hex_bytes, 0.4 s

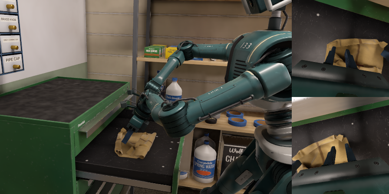R -56 447 1126, -46 88 9, 18 -1 98, 30. L -66 447 957, -46 88 9, 20 1 98, 30. Base. Camera 1265, 1 26 96, 100 -3 0

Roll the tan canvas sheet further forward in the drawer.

8F67B39068018F8803BA68AD7D494E80A649808BA6800800800
